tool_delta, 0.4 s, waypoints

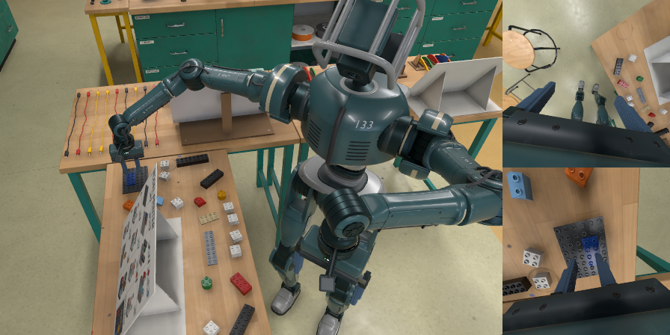R -431 995 1021, 0 100 0, -97 0 -24, 34. L 152 673 384, 0 100 0, -84 0 55, 110. Base. Camera 1044, 1 69 72, 100 -1 0

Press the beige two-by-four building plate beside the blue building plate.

R506425445501500495538 L500500500 B500500500
